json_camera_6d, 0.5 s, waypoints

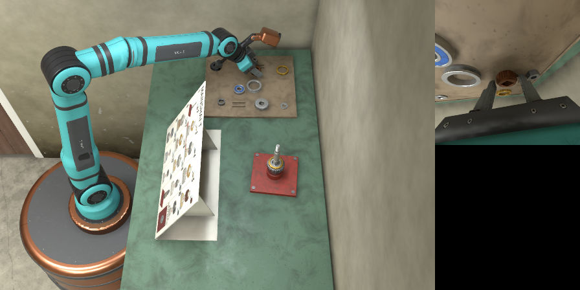R 149 -291 1837, 58 29 76, -31 -79 53, 50. Base. Camera 1399, -4 -56 -83
{"arm": {"position": [0.149, -0.291, 1.837], "rotation": [-0.750, 0.549, 0.370, -0.311, -0.786, 0.534], "gripper": 0.050}, "base": [0.000, 0.000, 0.000]}

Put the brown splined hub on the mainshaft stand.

{"arm": {"position": [0.148, -0.292, 1.837], "rotation": [-0.745, 0.552, 0.374, -0.311, -0.784, 0.537], "gripper": 0.000}, "base": [0.000, 0.000, 0.000]}
